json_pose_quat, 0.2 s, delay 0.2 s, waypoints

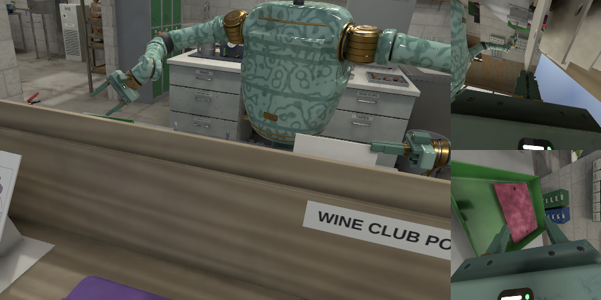R 533 -459 145, 56 -55 -62, 28 -57 77, 70. L 333 404 200, 35 -93 -6, 94 35 0, 3. Base. Camera 1197 553 527, -74 -52 -42, -60 80 7
{"right": {"position": [0.533, -0.459, 0.145], "rotation": [0.384, 0.861, 0.257, 0.212], "gripper": 0.070}, "left": {"position": [0.333, 0.404, 0.200], "rotation": [0.564, 0.413, 0.599, -0.391], "gripper": 0.003}, "base": [0.000, 0.000, 0.000]}

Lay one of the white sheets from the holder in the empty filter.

{"right": {"position": [0.537, -0.356, 0.172], "rotation": [0.335, 0.889, 0.247, 0.194], "gripper": 0.055}, "left": {"position": [0.334, 0.367, 0.210], "rotation": [0.590, 0.445, 0.572, -0.355], "gripper": 0.000}, "base": [0.001, 0.000, 0.000]}
